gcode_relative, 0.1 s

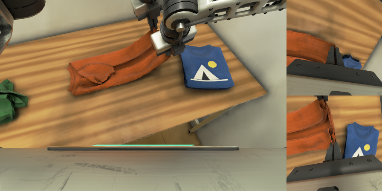R 443 -90 907, 40 -10 -91, 33 -91 25, 3. L 577 -40 906, 18 -19 -97, 33 -91 24, 4. Base. Head 0 63. Camera 103 0 1242, 45 0 -89, 0 -100 0

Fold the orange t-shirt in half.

T1 G91 G1 X2.4 Y-7.2 Z5.5 A-1.4 B-0.7 C0.1 S0.2
T2 G91 G1 X2.1 Y-6.8 Z5.3 A-1.5 B-0.7 C0.0 S0.0
